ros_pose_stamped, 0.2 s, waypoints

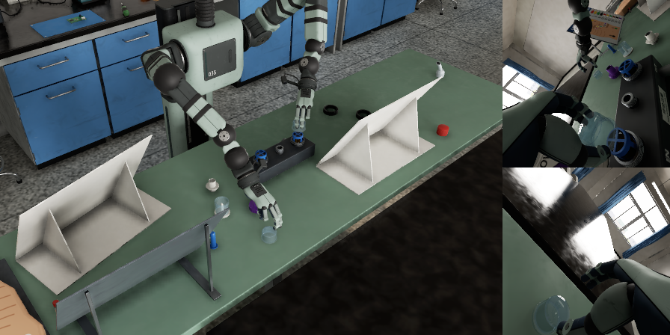R 702 -263 70, 26 -1 -97, 97 -5 26, 59, tips 12 4 105, 20 75 106, 5 74 106, -8 34 55. L 460 86 130, 18 -20 -96, -65 71 -27, 40, tips 12 -13 104, 20 -66 105, 5 -65 105, -9 -36 47. Base. Camera 1472 -967 1097, -60 50 -62, 64 77 0
right_pose: {position: {x: 0.7018, y: -0.2627, z: 0.0705}, orientation: {x: 0.718, y: 0.684, z: 0.088, w: 0.094}}
right_gripper: {position: 0.0586}
right_thumb: {thumb_x: 0.0122, thumb_y: 0.0037, thumb_z: 0.1047}
right_index: {index_x: 0.0201, index_y: 0.0754, index_z: 0.1057}
right_middle: {middle_x: 0.0051, middle_y: 0.0745, middle_z: 0.1056}
right_ring: {ring_x: -0.0084, ring_y: 0.0339, ring_z: 0.0550}
left_pose: {position: {x: 0.4596, y: 0.0861, z: 0.1304}, orientation: {x: -0.356, y: 0.924, z: -0.130, w: 0.049}}
left_gripper: {position: 0.0397}
left_thumb: {thumb_x: 0.0124, thumb_y: -0.0132, thumb_z: 0.1044}
left_index: {index_x: 0.0203, index_y: -0.0660, index_z: 0.1051}
left_middle: {middle_x: 0.0047, middle_y: -0.0650, middle_z: 0.1053}
left_ring: {ring_x: -0.0086, ring_y: -0.0357, ring_z: 0.0470}
base: {forward: 0.0000, left: 0.0000, turn_left: 0.000}

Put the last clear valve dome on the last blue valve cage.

right_pose: {position: {x: 0.7027, y: -0.2630, z: 0.0542}, orientation: {x: 0.718, y: 0.684, z: 0.088, w: 0.094}}
right_gripper: {position: 0.0588}
right_thumb: {thumb_x: 0.0122, thumb_y: 0.0038, thumb_z: 0.1047}
right_index: {index_x: 0.0201, index_y: 0.0747, index_z: 0.1057}
right_middle: {middle_x: 0.0051, middle_y: 0.0747, middle_z: 0.1056}
right_ring: {ring_x: -0.0084, ring_y: 0.0339, ring_z: 0.0551}
left_pose: {position: {x: 0.4595, y: 0.0832, z: 0.1168}, orientation: {x: -0.356, y: 0.924, z: -0.129, w: 0.049}}
left_gripper: {position: 0.0249}
left_thumb: {thumb_x: 0.0130, thumb_y: -0.0238, thumb_z: 0.1036}
left_index: {index_x: 0.0199, index_y: -0.0591, index_z: 0.1044}
left_middle: {middle_x: 0.0047, middle_y: -0.0610, middle_z: 0.1040}
left_ring: {ring_x: -0.0085, ring_y: -0.0358, ring_z: 0.0469}
base: {forward: -0.0002, left: 0.0001, turn_left: 0.000}
